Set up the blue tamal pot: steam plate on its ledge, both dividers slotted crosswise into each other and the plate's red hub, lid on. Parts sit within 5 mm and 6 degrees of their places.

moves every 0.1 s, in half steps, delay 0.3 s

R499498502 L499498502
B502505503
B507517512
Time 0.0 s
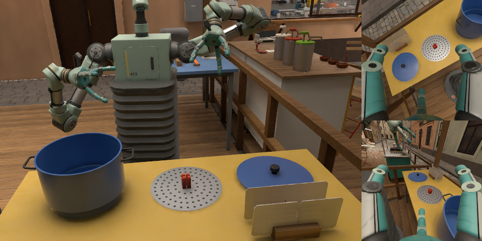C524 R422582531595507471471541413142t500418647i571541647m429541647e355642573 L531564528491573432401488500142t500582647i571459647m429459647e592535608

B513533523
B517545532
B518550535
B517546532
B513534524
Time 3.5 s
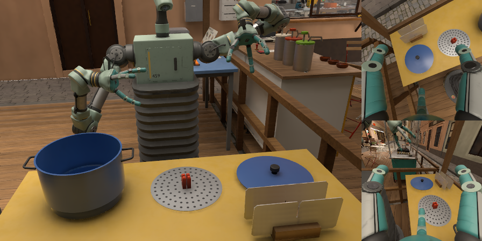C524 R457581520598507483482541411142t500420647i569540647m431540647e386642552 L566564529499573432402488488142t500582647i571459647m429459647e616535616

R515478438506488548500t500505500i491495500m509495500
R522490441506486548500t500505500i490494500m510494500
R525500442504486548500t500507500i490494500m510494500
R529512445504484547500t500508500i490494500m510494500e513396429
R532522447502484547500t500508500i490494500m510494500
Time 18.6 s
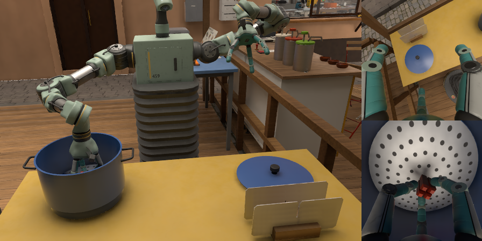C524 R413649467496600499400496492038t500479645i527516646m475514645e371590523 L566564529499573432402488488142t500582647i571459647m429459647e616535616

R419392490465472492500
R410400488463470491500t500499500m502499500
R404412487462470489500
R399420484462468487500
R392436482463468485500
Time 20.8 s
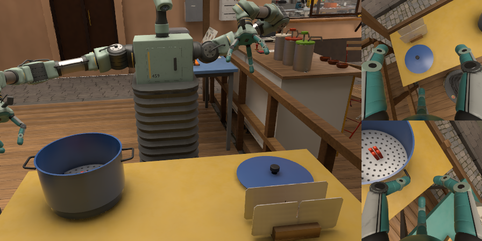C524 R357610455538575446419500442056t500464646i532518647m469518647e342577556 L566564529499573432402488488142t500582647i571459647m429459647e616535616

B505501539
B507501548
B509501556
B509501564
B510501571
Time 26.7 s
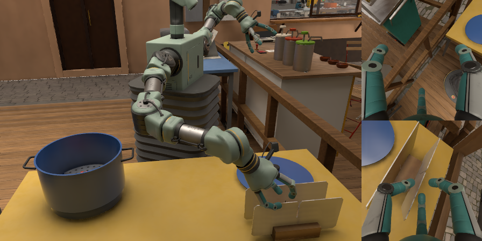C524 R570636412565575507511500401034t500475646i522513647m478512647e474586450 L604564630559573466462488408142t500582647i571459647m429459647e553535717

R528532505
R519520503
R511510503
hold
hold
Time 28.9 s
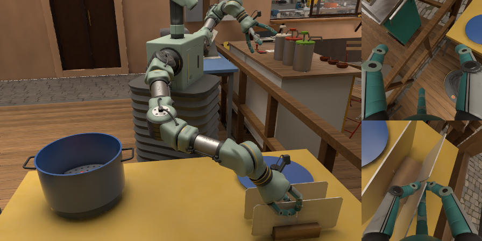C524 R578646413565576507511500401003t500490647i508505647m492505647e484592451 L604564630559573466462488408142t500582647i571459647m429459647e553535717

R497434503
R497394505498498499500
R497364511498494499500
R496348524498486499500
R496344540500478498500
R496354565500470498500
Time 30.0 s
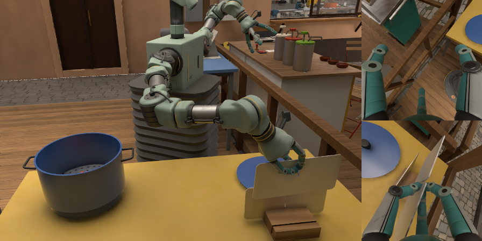C524 R578612421564575515524499403000t500491646i505504646m495504645e481579449 L604564630559573466462488408142t500582647i571459647m429459647e553535717

R493444650500462498500
R491448645500464498500
R492454624500468498500
R492462599500474498500
R495474563
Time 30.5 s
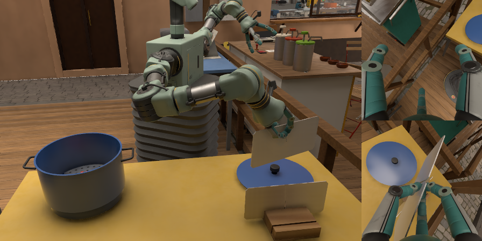C524 R577598448560575529548496412000t500491646i505504646m495504645e477575448 L604564630559573466462488408142t500582647i571459647m429459647e553535717

R496486534
hold
hold
hold
B499500500
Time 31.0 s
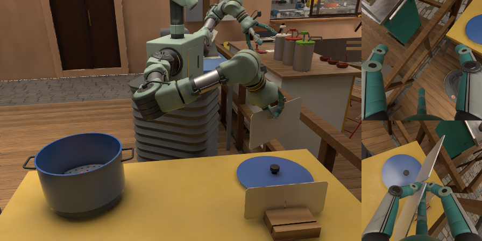C524 R576592466555574538561495421000t500491646i505504646m495504645e478574448 L604564630559573466462488408142t500582647i571459647m429459647e553535717

B493498494
B480494484
B465490472
B452488462
B442486454
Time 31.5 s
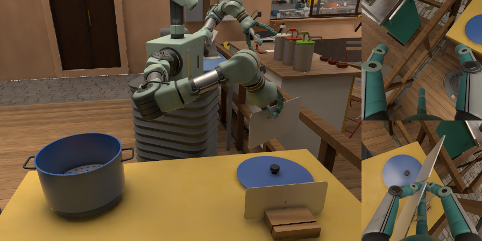C524 R574593465555575538560496420000t500491646i505504646m495504645e476574448 L604565629558574465461488409142t500582647i571459647m429459647e553535717

B437484450
B437484451
B442486454
B450488460
B463490469
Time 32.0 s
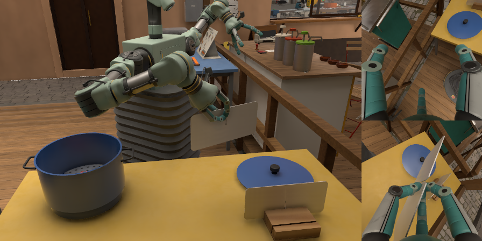C524 R526592460560574529548495412000t500491646i505504646m495504645e433573456 L579564618553573457448488415142t500582647i571459647m429459647e544535713

B477494481
B489497491
B489494490
B479488480
B465481467
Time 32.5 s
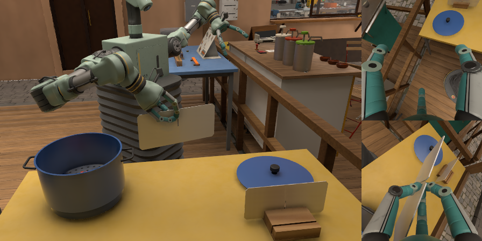C524 R492592461563574523538495408000t500491646i505504646m495504645e395574469 L562564613548573452440488421142t500582647i571459647m429459647e537535709

B454475458
B446471451
B442469448
B443470448
B449473453
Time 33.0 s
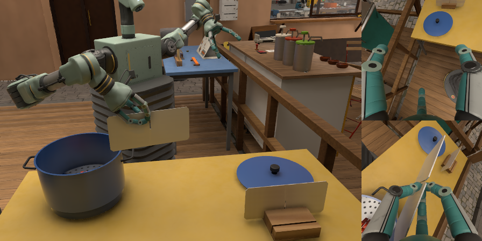C524 R463592460565575516529496404000t500491646i505504646m495504645e369573477 L547565604543573447432488427142t500582647i571459647m429459647e531535705

B457478460
B469483471
B482490483
hold
hold
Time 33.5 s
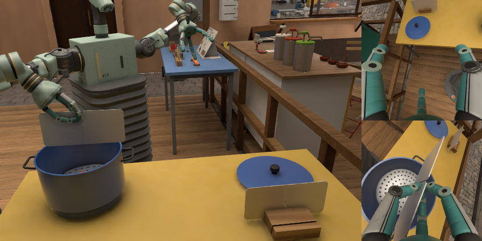C524 R414592465567574507515496401000t500491646i505504646m495504645e321574497 L518564595535573442422488438142t500582647i571459647m429459647e517535696

hold
hold
hold
hold
hold
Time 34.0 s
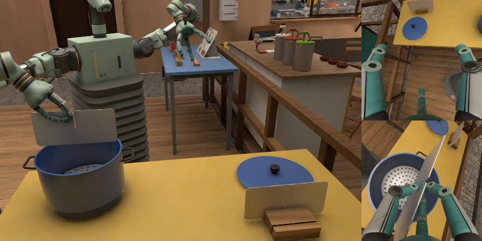C524 R406593466566575505512496401000t500491646i505504646m495504645e313574502 L515565593533573441421488441142t500582647i571459647m429459647e515535694

hold
hold
hold
hold
hold
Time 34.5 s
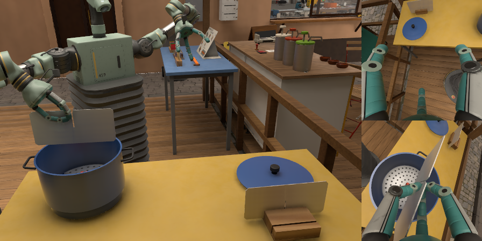C524 R405592467567574505512496401000t500491646i505504646m495504645e312574502 L514564593533573440420488441142t500582647i571459647m429459647e515535694

hold
hold
R499496502
R497496503
R497496503
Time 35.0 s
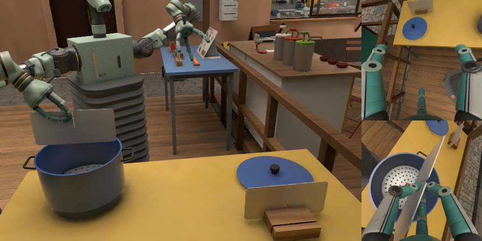C524 R405592467567574505512496401000t500491646i505504646m495504645e312574502 L514564593533573441420488441142t500582647i571459647m429459647e515535694

R497496503
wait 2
R500516498503498497500
R501536496505498497500
R501554496
R501562498504498499500
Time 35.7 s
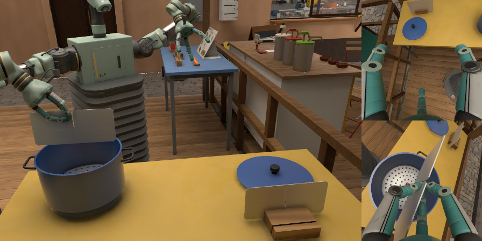C524 R405592467567574505512496401000t500491646i505504646m495504645e312574502 L514564593533573441420488441142t500582647i571459647m429459647e515535694

R498570500
R499580502
R499588502
R499590502
R499580502
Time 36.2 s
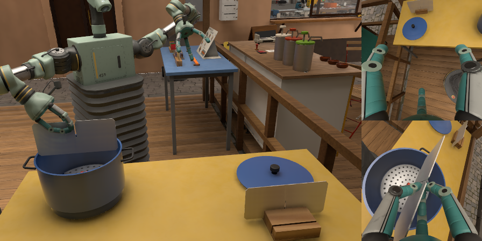C524 R405603466567573508513498401000t500491646i505504646m495504645e311577502 L514564593533573441420488441142t500582647i571459647m429459647e515535694

R499566502
R499552502
R499542502
R499538502
R499536502
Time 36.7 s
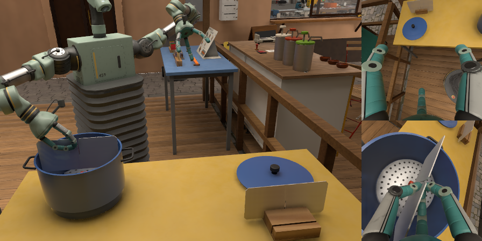C524 R405619466567573508513499401000t500491646i505504646m495504645e310582504 L514564593533573441420488441142t500582647i571459647m429459647e515535694

R499538502
R499536502
R499538502
R499536502
R499536502
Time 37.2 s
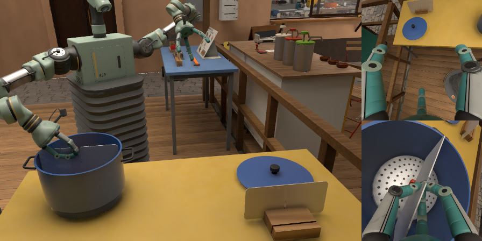C524 R405627466567574508513499401000t500491646i505504646m495504645e310585505 L514564593533573441420488441142t500582647i571459647m429459647e515535694

R500532502
R500522502
hold
R499502502
hold
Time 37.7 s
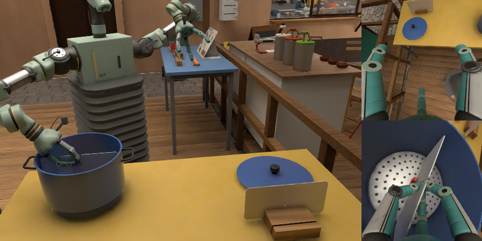C524 R405635466567573508513499401000t500491646i505504646m495504645e310588505 L514564593533573441420488441142t500582647i571459647m429459647e515535694

hold
Rt500511494i486491491m514492491
R499496502t500501500i499500500m501500500
R500494502t500499500i501501500m499501500
R499490502t500498500i502501500m498501500
R492472502t500497499i503501499m497501499
R482448501t500492500i508504500m492504500
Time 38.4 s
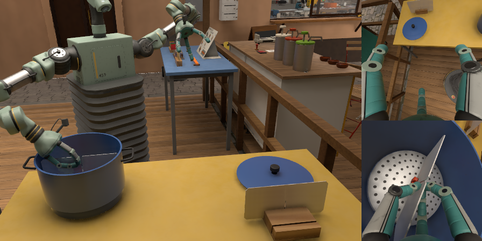C524 R405635466567573508513498401001t500490646i506505647m494505646e310588505 L514564593533573441420488441142t500582647i571459647m429459647e515535694

R471416499500502500500t500486500i513507500m486507500
R468394496500506500500t500489501m488506501
R486390479500518502500t500494500
R514404457501528506500m496502501
R544428431502536508500
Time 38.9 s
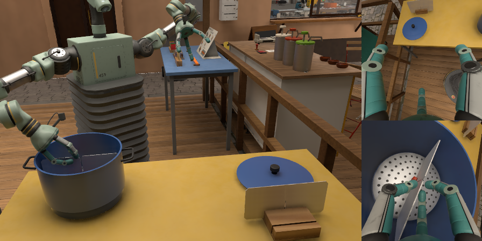C524 R403628466567573508513498401023t500478646i516510646m484510646e309586506 L514564593533573441420488441142t500582647i571459647m429459647e515535694

R564450410502540510500i501500500 L500498502
R573466399502540510500
R572476401502540508500
R561482416500534506500
R548486436499526504500
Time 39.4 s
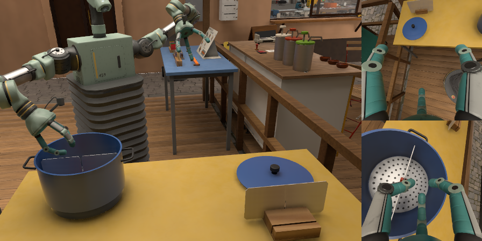C524 R407613455565576496494500400033t500475646i521512646m479513647e313581502 L514564593533573441421488441142t500582647i571459647m429459647e515534694

R529490460499516504500
hold
hold
hold
hold
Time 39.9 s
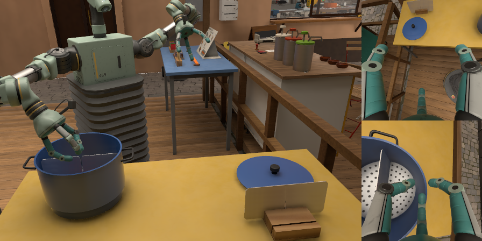C524 R417611441560579486477500403033t500475646i521512646m479513647e329580494 L514564593533573441420488441142t500582647i571459647m429459647e515535695

hold
B506504504
B518511512
B531519521
B541525529
B548530534
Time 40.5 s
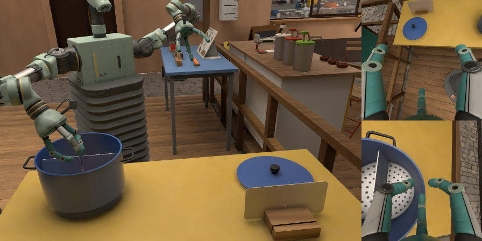C524 R418610440560579485475500403033t500475646i521512646m479513647e332580493 L514564594533573441421488440142t500582647i571459647m429459647e515535695

B551532536
B550532535
B545528531
B537523526
B525515518
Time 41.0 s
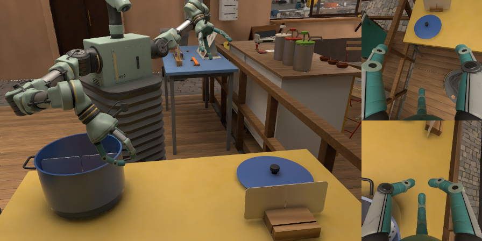C524 R464611433560579492486500401033t500475646i521512646m479513647e367580479 L543565596539574445428488432142t500582647i571459647m429459647e529535697

R490496502 B513508509
B509504505
B515506510
B527510518
B539515525
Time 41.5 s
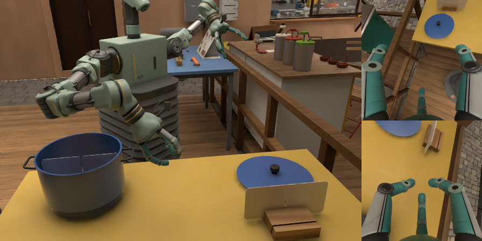C524 R491611432561579495493500400033t500475646i521512646m479513647e394580470 L559565600543573447432487428142t500582647i571459647m429459647e540535700

B548519530
B552522533
B553522534
B549520532
B543517528
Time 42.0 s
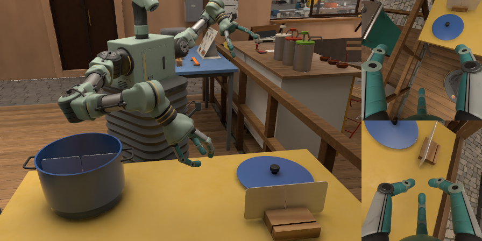C524 R520611429561579500500500400033t500475646i521512646m479513647e418580461 L574564602547573451438488422142t500582647i571459647m429459647e548535700

B533513522
B522509515
hold
hold
hold
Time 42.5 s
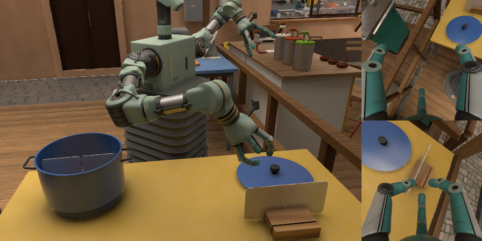C524 R558610430561579506510500400033t500475646i521512646m479513647e455580451 L596564607551573455446488417142t500582647i571459647m429459647e560535703

hold
hold
hold
hold
hold
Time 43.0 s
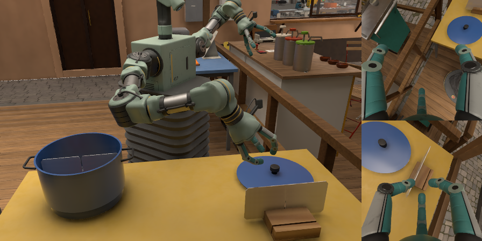C524 R559610430561579506510500401033t500475646i521512646m479513647e459580450 L595564608552573456446488417142t500582647i571459647m429459647e562535703

hold
hold
hold
hold
hold
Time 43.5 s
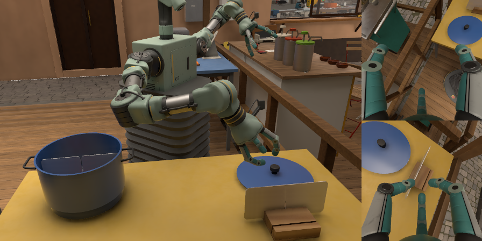C524 R560610430561579506510500401033t500475646i521512646m479513647e460580450 L597564608552573456446488417142t500582647i571459647m429459647e562535703

hold
hold
hold
hold
R499520502
R501546504
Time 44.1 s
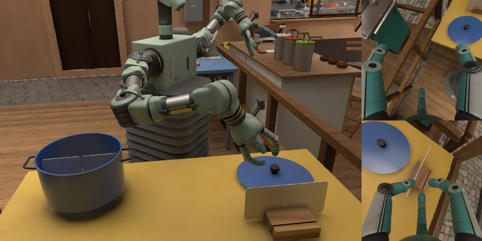C524 R560610430561579506511500401033t500475646i521512646m479513647e460580450 L597564608552573456446488417142t500582647i571459647m429459647e562535703

R501580506
R501596506
R501594506
R501576504
R499548504
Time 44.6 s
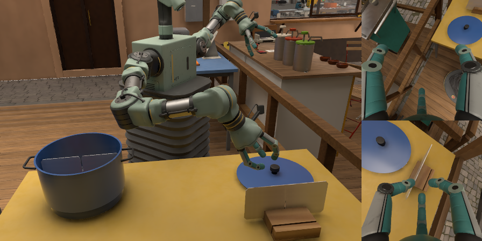C524 R560616430561579506511500401033t500475646i521512646m479513647e459582451 L597564608552573456446488417142t500582647i571459647m429459647e562535703

R499524502
hold
hold
hold
R513516503
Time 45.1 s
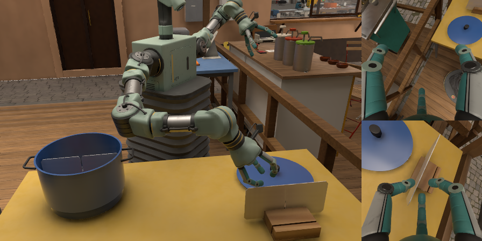C524 R561630431561579506511500401033t500475646i521512646m479513647e459589452 L597564608552573456446488417142t500582647i571459647m429459647e562535703

R528534505
R541552506
R547558507
R545556505
R539550507500500498500
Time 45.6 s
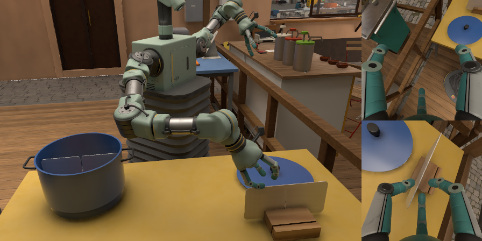C524 R562632431561579506511500401033t500475646i521512646m479513647e460590452 L596564608552573456446488417142t500582647i571459647m429459647e562535703

R533542506
R526534506
R517522504
R509512504500500500500
hold
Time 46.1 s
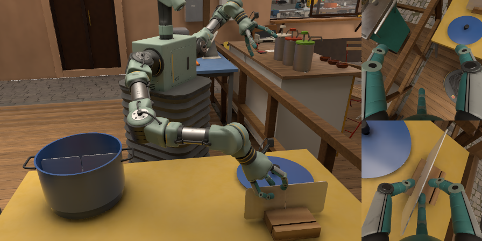C524 R571643432561579507511500401033t500475646i521512646m479513647e469595454 L597564608552573456446488417142t500582647i571459647m429459647e562535703

hold
hold
Rt500504500i497498500m504498500
Ri496498500m504497500
Rt500504500m505497500
Rt500504500i496498500m505497500
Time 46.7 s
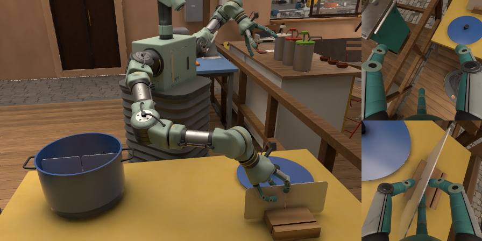C524 R573646433561579507511500401033t500475646i521512646m479513647e471597455 L597564608552573456446488417142t500582647i571459647m429459647e562535703

Rt500504500i496498500m505497500
Rt500504500i496498500m505497499
Rt500504500i496498500m505497499
Rt500504500i496497500m505497499
Rt500504500i496497500m504497500
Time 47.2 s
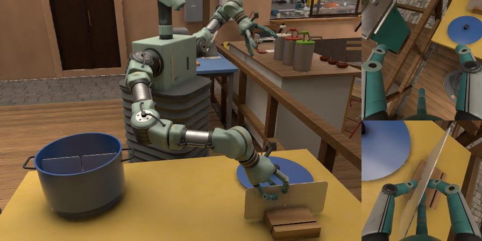C524 R573646433561579507511500401019t500482646i516509646m485509647e471597455 L597564608552573456446488417142t500582647i571459647m429459647e562535703

Rt500504500i496497500m504498500
Rt500504500i496498500m504498500
Rt500504500i496498500m505497500
Rt500499500i496498500
Rt500499500i495497500m504496500
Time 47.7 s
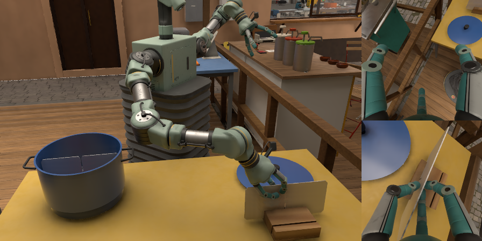C524 R573646432561579507511500401008t500488646i511506647m490506647e471597455 L597564608552573456446488417142t500582647i571459647m429459647e562535703

Rt500506497i494496496m507495495
Rt500515493i484490488m517489487
Rt500523487i475485478m526484477
Rt500523486i474485477m527484476
R498492500
R498468500m526483477
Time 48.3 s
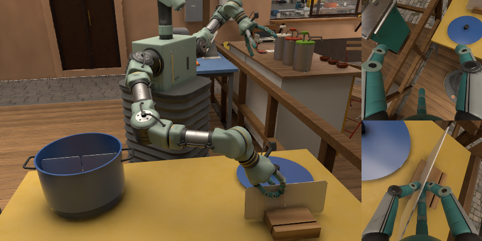C524 R573646432561579507511500401000t500490646i506504646m495504647e471597455 L597564608552573456446488417142t500582647i571459647m429459647e562535703

R496436501
R487396499500504500500
R472370497502508500500
R442368490501518498500
R411378483503530497500
R383396478503538495500
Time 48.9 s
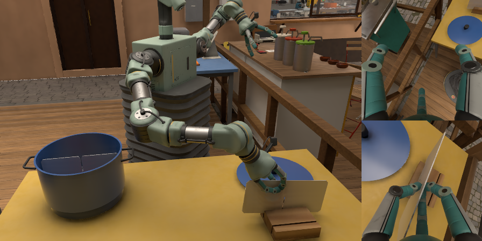C524 R573639432561579506510500401000t500491646i505504646m495504646e471594454 L597564608552573456446488417142t500582647i571459647m429459647e562535703

R370404475503544495500
R363412473503544495500
R363414473503546497500
R363414473503546495500
R366414474501546496500
